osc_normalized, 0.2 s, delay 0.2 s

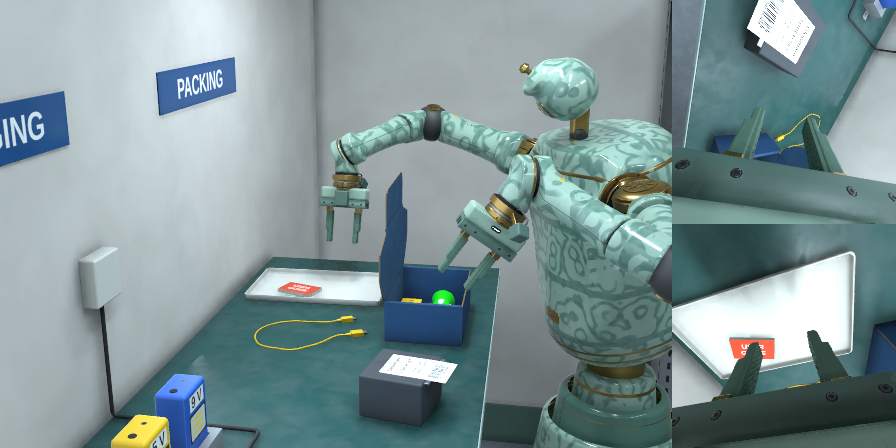R 566 -311 118, 12 20 -97, -90 44 -3, 53. L 475 270 207, 56 -14 -82, 79 -21 58, 45. Base. Camera 928 1571 670, -17 -95 -26, -98 19 -2

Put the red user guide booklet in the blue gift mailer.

[0.136, 0.009, -0.049, 0.044, -0.009, -0.105, 0.04, 0.000, 0.000, 0.000, 0.000, 0.000, 0.000, 0.18, 0.000, 0.000, 0.000]
